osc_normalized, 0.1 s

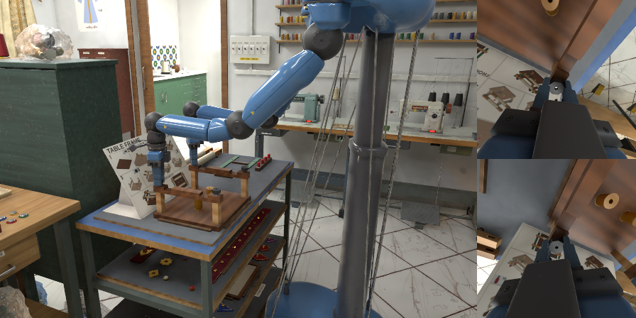R 578 -120 939, 0 0 -100, -39 92 0, 28. L 643 131 940, 0 0 -100, -6 100 0, 28. Base. Camera 154 1357 1436, 14 -94 -30, -99 -15 0

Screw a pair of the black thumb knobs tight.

[-0.002, -0.003, 0.000, 0.003, 0.000, -0.004, 0.20, 0.000, 0.000, 0.000, 0.000, 0.000, 0.000, 0.20, 0.000, 0.000, 0.000]
